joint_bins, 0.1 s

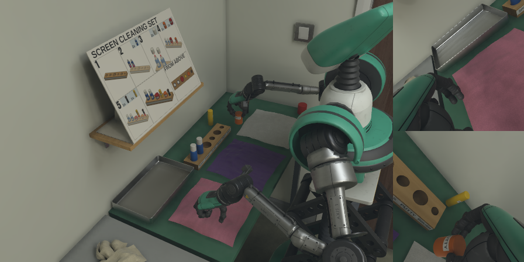R joints 28 46 -31 116 19 -86 34, 499 -261 98, -1 -26 -97, 100 -1 0, 28, tips 15 24 124, 23 66 125, 6 68 125, -10 43 56, -22 42 51. L joints -41 44 30 143 39 -66 22, 327 329 86, -1 -1 -100, -100 0 1, 47, tips 15 -16 124, 24 -77 125, 7 -78 125, -10 -40 66, -22 -39 60. Torso joints 282. Base. Camera -90 1070 1029, 43 -70 -57, -87 -49 -5

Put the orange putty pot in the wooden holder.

135 119 123 121 124 126 128 34 128 128 128 128 128 128 128 128 128 128 128 128 128 128 128 128 128 128 128 128 128 128 124 128 128 128 128 128 128 128 128 128 128 128 128 128 128 128 128 128 128 128
